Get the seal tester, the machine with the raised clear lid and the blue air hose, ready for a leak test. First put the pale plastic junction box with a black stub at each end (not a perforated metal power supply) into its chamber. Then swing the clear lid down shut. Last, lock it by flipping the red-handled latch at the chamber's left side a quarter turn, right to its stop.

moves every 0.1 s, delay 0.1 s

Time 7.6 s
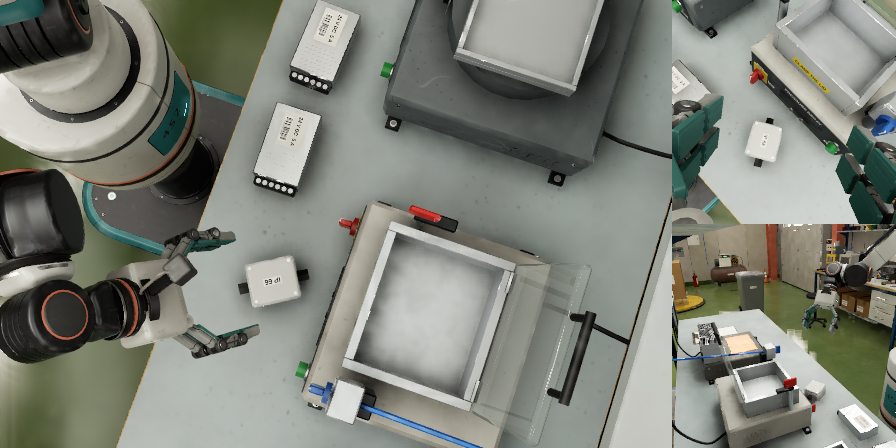C583 R466729260558580515526499403106e405608339

R494518505500503503500
R497509503
R498502502500500501500
R498499501
hold
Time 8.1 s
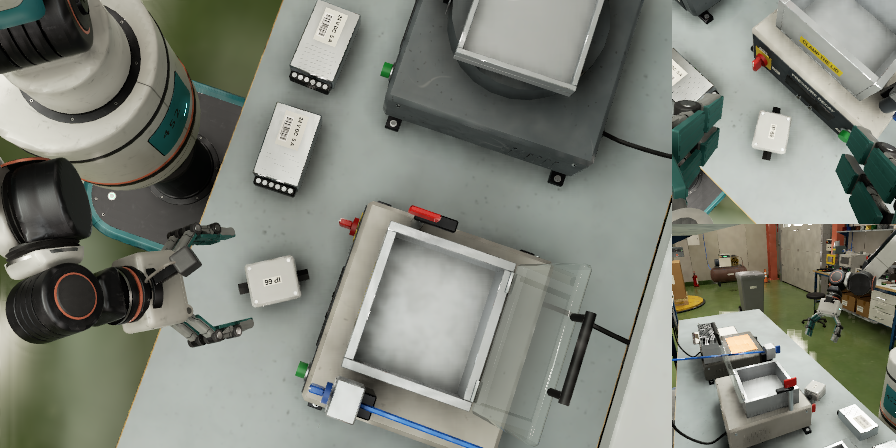C583 R464736262556582513522500402106e406609335

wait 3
R499498501
hold
R499498501
hold
hold
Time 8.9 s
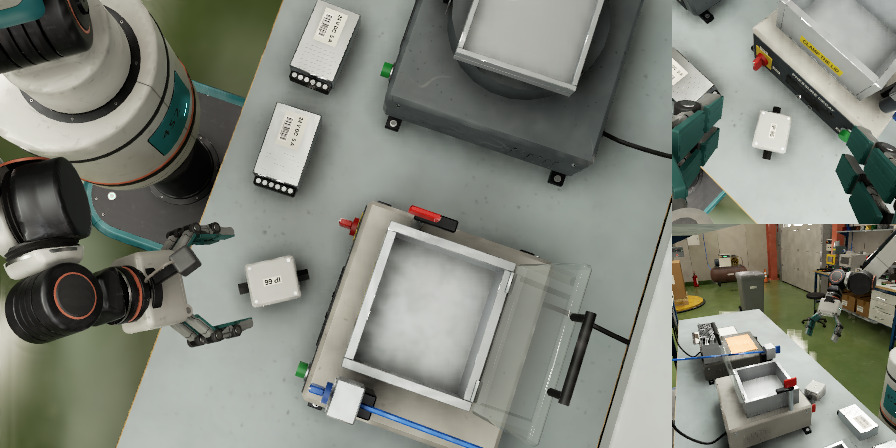C583 R464736262556582513522500402106e406609336

R499499501
R499503501e500504500
R499509501e500510500
R499515501e500517501
R499520501e500520500
R499524501e501521494
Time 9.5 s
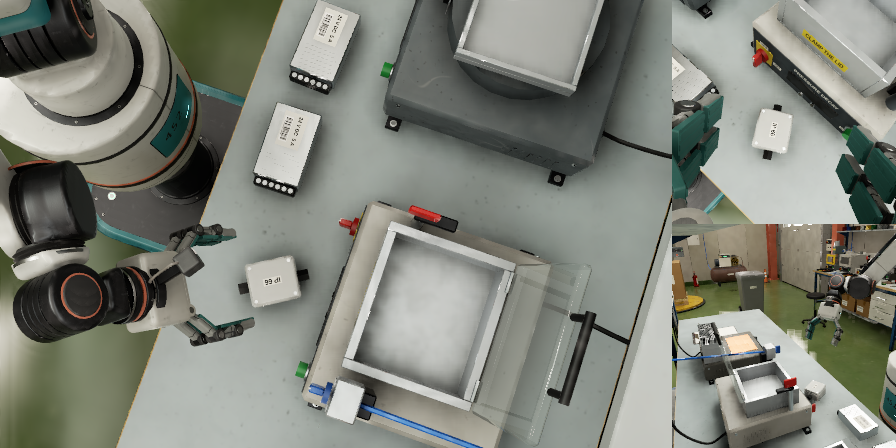C583 R464741262556582513522500402106e406613335

R499522500e501520496
R499519501e500520500
R498518501e499520502
R499519501e500520501
R499519501e500520500
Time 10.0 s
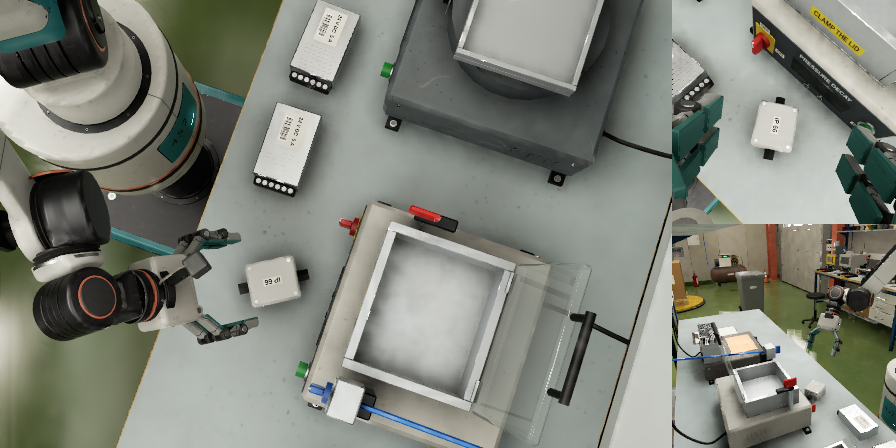C583 R463754262556582513522500402106e406624334

R499518501e500520501
R499518501e500520502
R499519501e500520500
R500519501e500520501
R500518501e500520501
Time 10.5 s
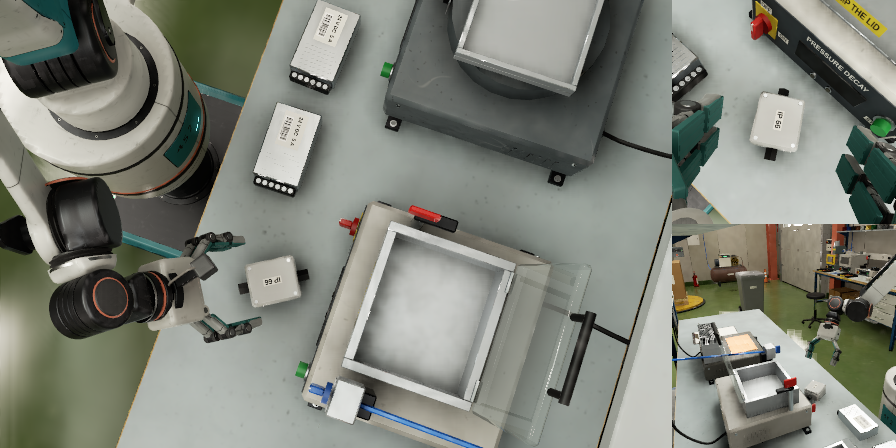C583 R463765262556582513522500402106e406635334

R499517501e499520502
R499515500e499520505
R499510500e498516507
Re499508505
hold
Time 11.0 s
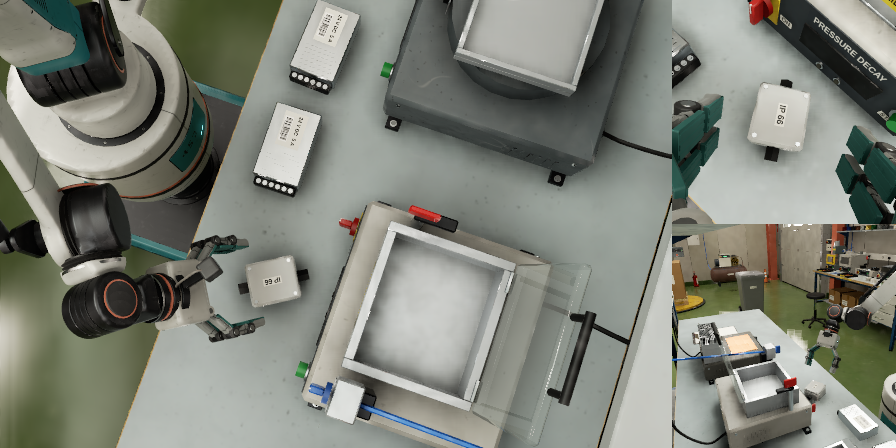C583 R463773262556582513522500402106e406646335

hold
R499500501
hold
R500501501
R503510502
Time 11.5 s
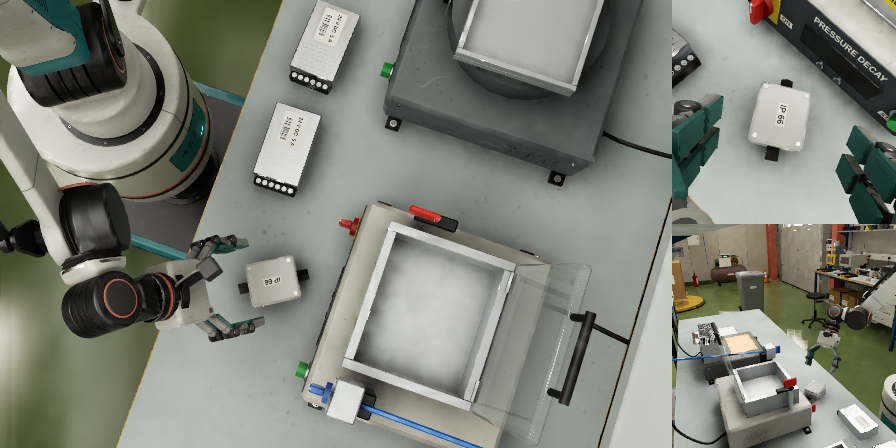C583 R463773262556582513522500402106e406646336

R507521503
R510529503
R511533503
R510529503
R508523503
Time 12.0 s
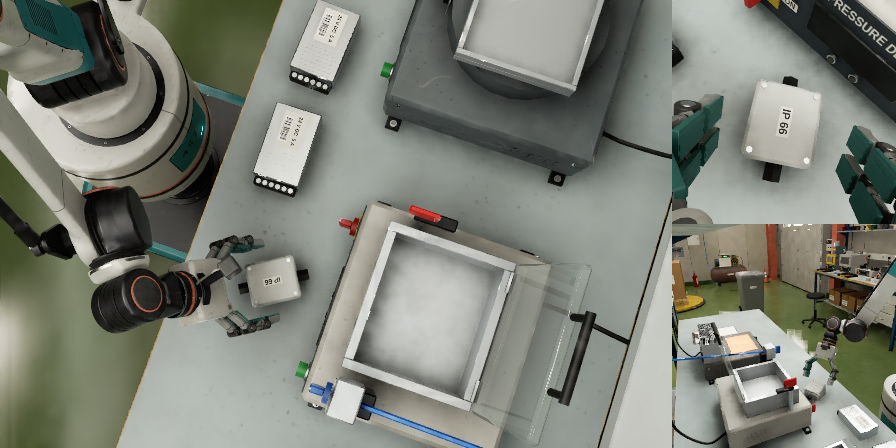C583 R469788263556582513522500402106e411649321

R506517503
R504512502
R502506502
hold
hold
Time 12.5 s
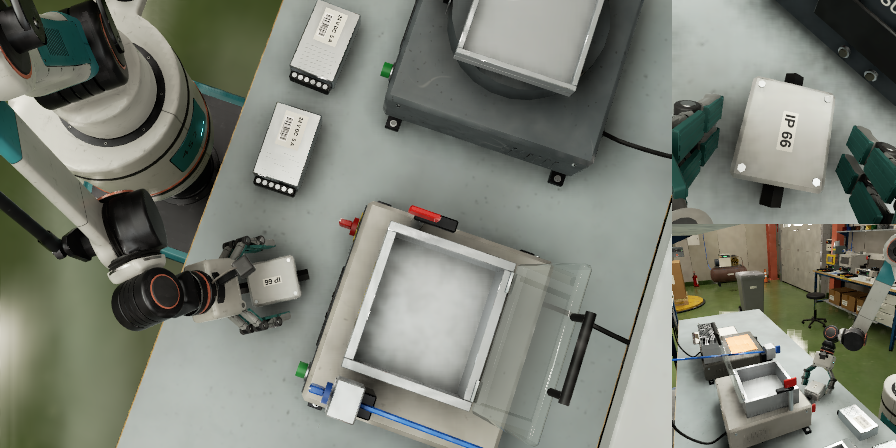C583 R471795264556582513522500402106e416652309

R499498500500500500460
R499499500500500500460
R499499501500500500460
R500499501500500500461
hold
hold
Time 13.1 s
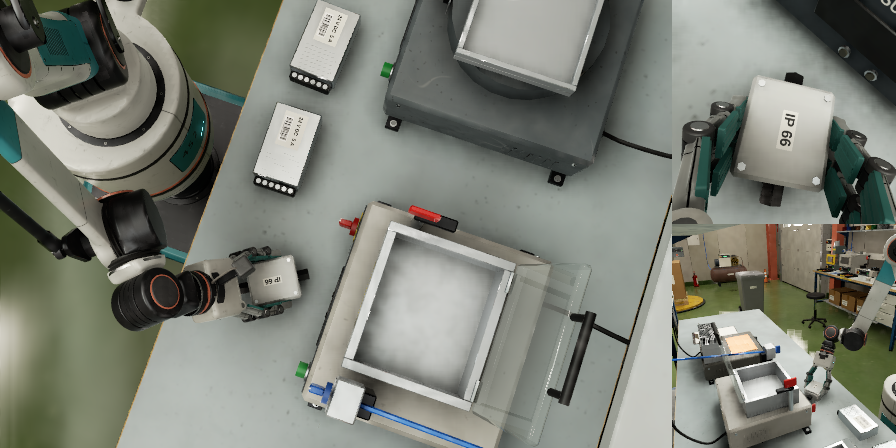C583 R471795264556582513522500402070e416652309

hold
hold
R499487500
R500475500500501500500
R502465498499503500500
R506458494499505499500
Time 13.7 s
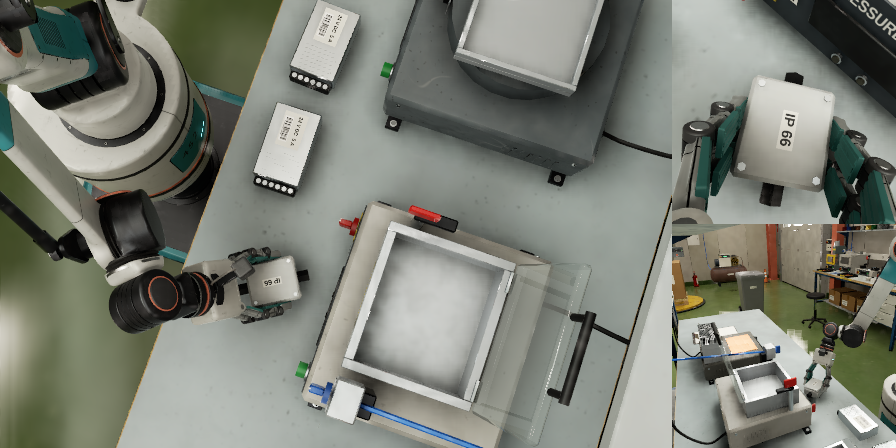C583 R472790263555582513521501402070e414650316

R509453490500507499500
R512452487500508499500
R513452486499509499500
R514452486499510499500
R519454487500510498500
